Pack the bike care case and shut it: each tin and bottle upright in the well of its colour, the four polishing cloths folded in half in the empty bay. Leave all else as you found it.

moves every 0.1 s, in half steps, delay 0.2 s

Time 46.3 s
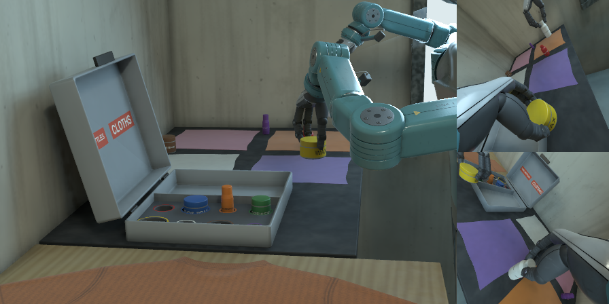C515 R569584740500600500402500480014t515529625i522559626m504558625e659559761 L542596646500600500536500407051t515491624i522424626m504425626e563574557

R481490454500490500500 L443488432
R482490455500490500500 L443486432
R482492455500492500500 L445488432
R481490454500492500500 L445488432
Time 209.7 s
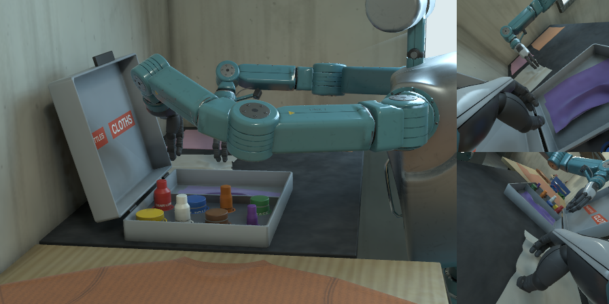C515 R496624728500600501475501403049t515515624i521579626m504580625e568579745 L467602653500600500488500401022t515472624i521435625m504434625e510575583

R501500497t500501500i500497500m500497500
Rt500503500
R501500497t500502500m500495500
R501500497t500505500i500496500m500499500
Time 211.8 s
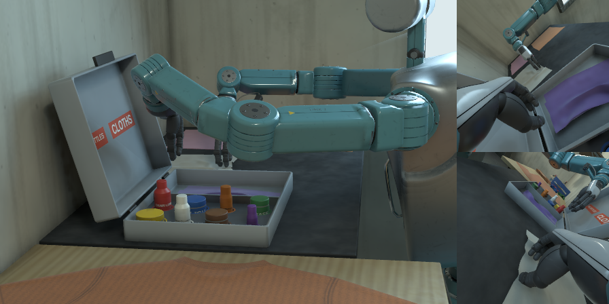C515 R496628726500600500475500403039t515520624i521574626m504574625e569582747 L467602653500600500488500401022t515472624i521435625m504434625e510575583

R500506500
R500504500
R500504500
hold
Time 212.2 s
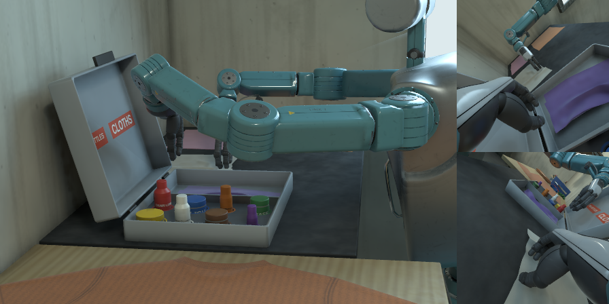C515 R496629726500600500475500403039t515520624i521574626m504574625e569583747 L467602653500600500488500401022t515472624i521435625m504434625e510575583

hold
Rt500503500i500497500m500499500
Rt500509499i500494499m500497500
Rt501515497i500490498m500495499
Rt501515497i500490498m500495499
Rt501511497i500492498m500495499
R500502500t500503500i500497500m500497500
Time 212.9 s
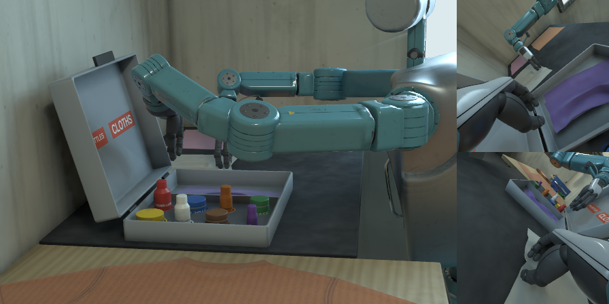C515 R496630726500600500475500403021t516531623i521565624m504570624e569583747 L467603653500600500488500401022t515472624i521435625m504434625e510575583

Rt500499501
Rt499496501i500502501
Rt499497501
Rt500497501i500502501
Rt500495502i500503501m500500501
Rt500494502i500504501
Ri500505501
Rt499494501i500504501
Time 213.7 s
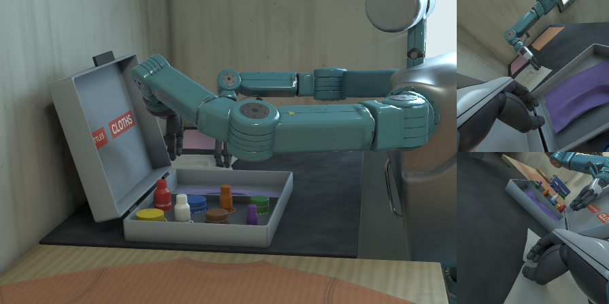C515 R496630726500600500475500403019t516531623i521564625m504567625e569583747 L467602653500600500488500401022t515472624i521435625m504434625e510575583

Rt499494501
Rt499497500i500501500
Ri500500501m500498500
Rt500500501i500498500m500497500
Rt500504499i500497499m500498499
Rt501511498i500493498m500497499
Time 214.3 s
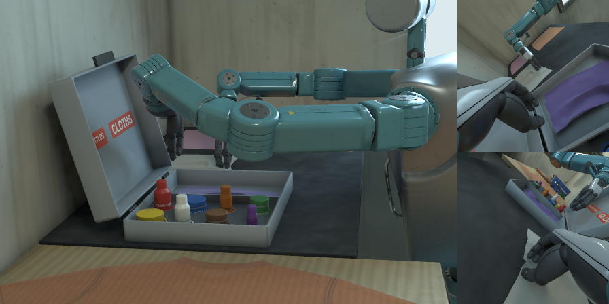C515 R496629726500600500475500403023t515528624i521566626m504567625e569583747 L467602653500600500488500401022t515472624i521435625m504434625e510575583

Rt501516495i500490497m500496498
Rm500496499
Rt501509497m500497499
Rm500497500
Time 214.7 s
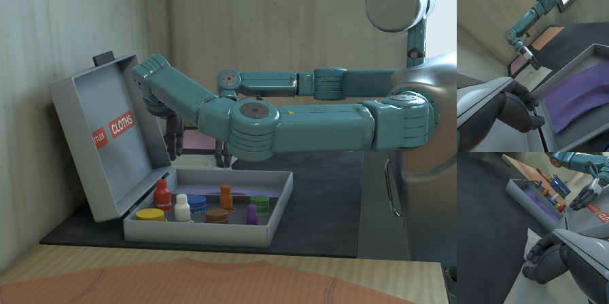C515 R496630726500600500475500403006t516539621i521558623m504563624e569583747 L467602653500600500488500401022t515472624i521435625m504434625e510575583

Ri499498500
Rt500504500i499497500m500498500
Rt500504499
Rt501505499i500495499m500497500
Rt501506498
Ri500494498
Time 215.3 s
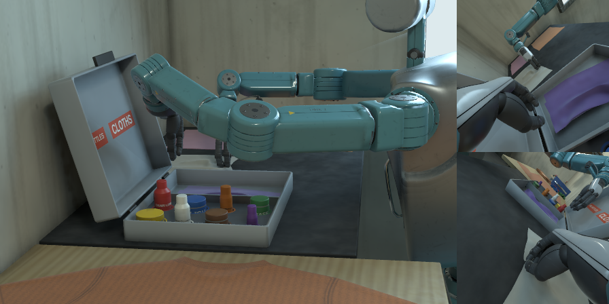C515 R496630726500600500475500403000t516543621i521556624m504558624e569583747 L467602653500600500488500401022t515472624i521435625m504434625e510575583

Rt501507498m500497499
Ri500494498
hold
Ri500493498
Rt501507498
hold
Rt500508497m500497499
Ri499493497
Rt501511496i499491497m500496499
Rt501512495i499490496
R500500500
R500496500m501496498
R498492501
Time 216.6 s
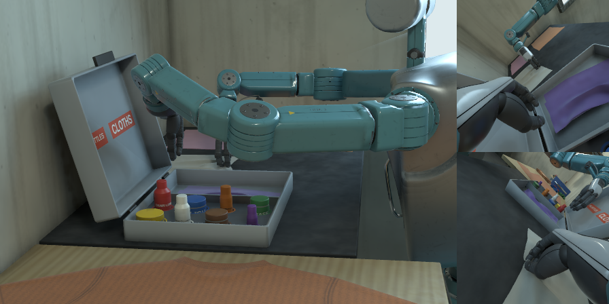C515 R496630726500600500475500403000t516543622i521556624m504556624e569583747 L467602653500600500488500401022t515472624i521435625m504434625e510575583

R498488501t501512495i500490496
R500488500
hold
hold
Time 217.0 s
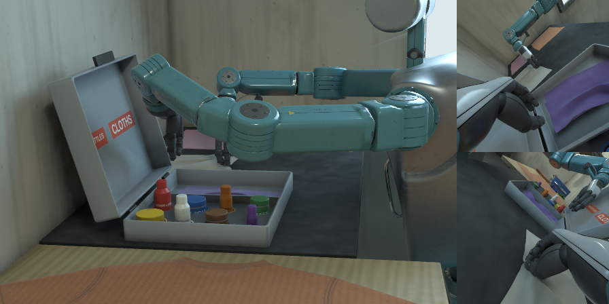C515 R496628726500600500475500403000t517544622i521555624m505555623e569582747 L467602653500600500488500401022t515472624i521435625m504434625e510575583

Rm500497499
hold
R502500499e501492504 L501500502t500505500i500495500m500495500
R507500497 L503500507t500511500i500489500m500490500
R514500497 L505500513t500514500i500486500m500486500
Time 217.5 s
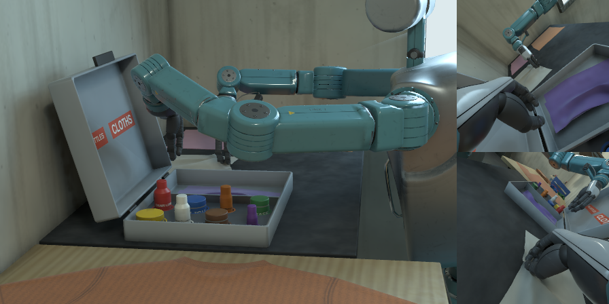C515 R496628726500600500475500403000t517544622i522555624m504554623e569581747 L467602653500600500488500401024t515472624i521434625m504433625e510575583

R521502498 L510500520t500511500
R525500497 L512500525
R532498494 L514500529
R538500491 L515500533
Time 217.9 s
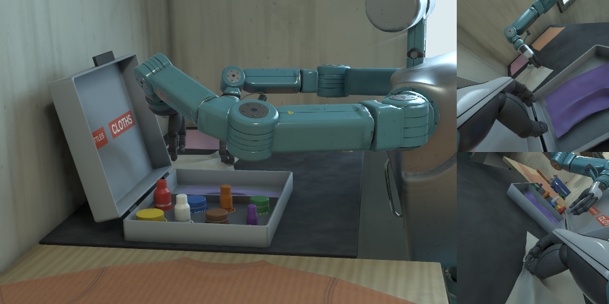C515 R500627725500600500475500403000t517544622i522555624m504554623e573582753 L469602657500600500488500401051t515486625i521420625m504420625e510575585

R542500492 L517500538
R545500493 L519500542
R548500491 L518500545
R549500489e538498536 L520500546
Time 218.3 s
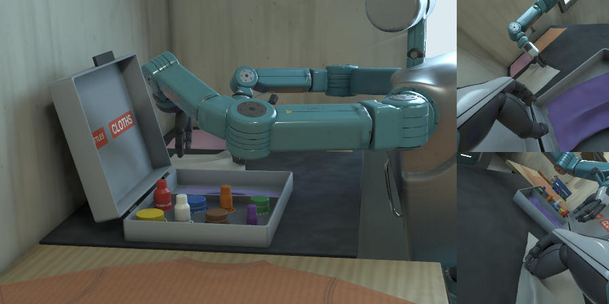C515 R509627724500600500475500403000t517544622i522555624m504554623e581583762 L472602665500600500488500401052t515487625i521420625m504419625e509575589

R549500489499502498500e539494534 L520500546
R548500491 L520502544
R548498491 L520502544
R548500490 L522504545e501494523
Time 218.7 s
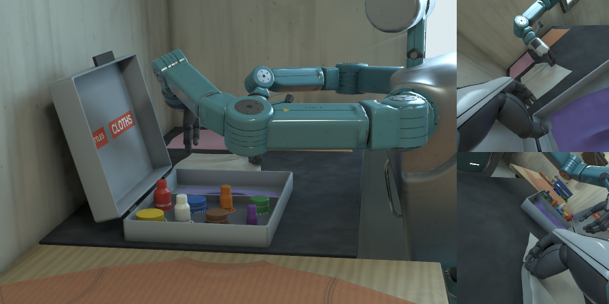C515 R520627722500600500474500404000t517544622i522555624m504554623e589582769 L477602674500600500488500401052t515487625i521420625m504419625e508575595

R546500490 L522504545
R542500492 L522504543
R536500494500502500500 L522508543
R530502494 L521510541
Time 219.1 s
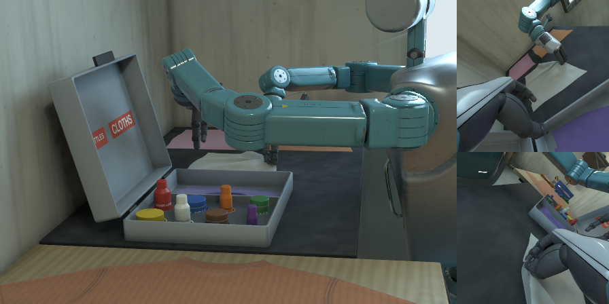C515 R529627719500600500474500404000t517544622i522555624m504554623e596583774 L481603684500600500488500401052t515487625i521420625m504419625e508574601

R530500494 L523512542
R530500494 L523514542
R530500494 L523514540
R530500494499502498500 L525514540
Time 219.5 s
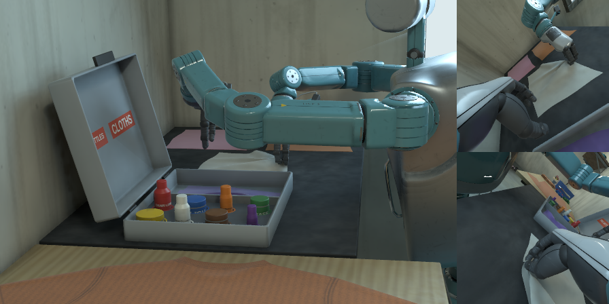C515 R536627718500600500473500404000t517544622i522555624m504554623e602583777 L486606693500600500488500401052t515487625i521420625m504419625e508575607

R530500494 L525512542
R529500493e523492510 L523512542e504496526
R529500493 L523514540
R530500494500502500500 L523512540
